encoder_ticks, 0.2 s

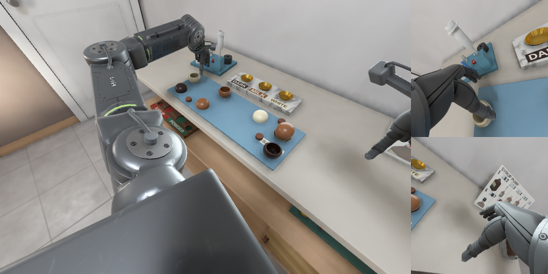R joints 138 5 -112 100 -83 67 -88, 467 74 206, 0 0 -100, 100 0 0, 81, tips 13 -10 103, 18 89 104, 3 90 105, -11 90 102, -24 88 86. L joints 72 96 -71 77 73 -58 32, 416 699 79, 1 0 -100, -70 -71 0, 74, tips 13 4 105, 20 -82 106, 5 -82 106, -9 -34 56, -18 -33 50. Torso joints 579. Base. Camera 88 71 444, 30 56 -77, 88 -47 0
3613,2108,768,3190,1107,2812,1042,81,13,-10,103,18,89,104,3,90,105,-11,90,102,-24,88,86,2872,3140,1235,2929,2878,1383,2414,74,13,4,105,20,-82,106,5,-82,106,-9,-34,56,-18,-33,50,579,0,0,2048

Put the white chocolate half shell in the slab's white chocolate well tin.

3613,2108,768,3189,1106,2812,1042,81,13,-10,103,18,89,104,3,90,105,-11,90,102,-24,88,86,2848,3192,1209,2951,2867,1404,2485,74,13,4,105,20,-83,105,5,-83,106,-9,-34,56,-18,-33,51,579,0,0,2048
